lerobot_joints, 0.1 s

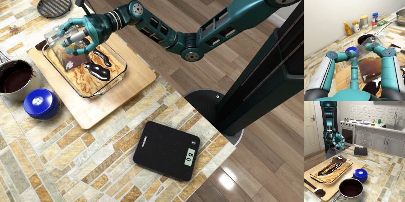R joints 4 26 104 75 -52 88, 687 101 260, 90 34 -28, 5 -72 -70, 28, tips 0 -4 146, 34 20 153, -20 12 154. Torso joints 693. Camera 380 499 751, 4 -41 -91, -100 -7 -1
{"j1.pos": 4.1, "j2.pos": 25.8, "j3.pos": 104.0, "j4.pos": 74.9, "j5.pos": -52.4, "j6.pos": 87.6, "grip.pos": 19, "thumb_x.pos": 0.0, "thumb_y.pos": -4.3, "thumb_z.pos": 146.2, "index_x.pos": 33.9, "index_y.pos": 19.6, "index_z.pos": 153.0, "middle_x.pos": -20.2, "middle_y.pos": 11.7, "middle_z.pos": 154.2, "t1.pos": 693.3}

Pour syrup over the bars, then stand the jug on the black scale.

{"j1.pos": 4.1, "j2.pos": 25.8, "j3.pos": 104.3, "j4.pos": 74.7, "j5.pos": -52.6, "j6.pos": 87.6, "grip.pos": 9, "thumb_x.pos": 0.0, "thumb_y.pos": 12.6, "thumb_z.pos": 134.5, "index_x.pos": 26.1, "index_y.pos": 15.3, "index_z.pos": 150.8, "middle_x.pos": -5.6, "middle_y.pos": 2.9, "middle_z.pos": 147.1, "t1.pos": 693.4}
